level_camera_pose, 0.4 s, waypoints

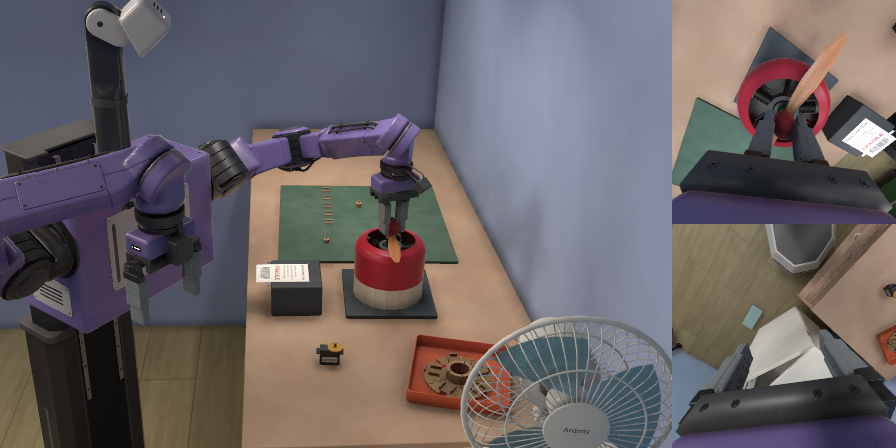R -231 665 1043, 0 100 0, 57 0 82, 94. L 147 825 1612, 0 100 0, -91 0 -42, 28. Base. Camera 1803, 1 45 89, 100 -3 0
R442666511500600500557500582094 L537706653500600500409500458028 B500500500

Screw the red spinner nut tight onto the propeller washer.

L537706653500600500405500469020
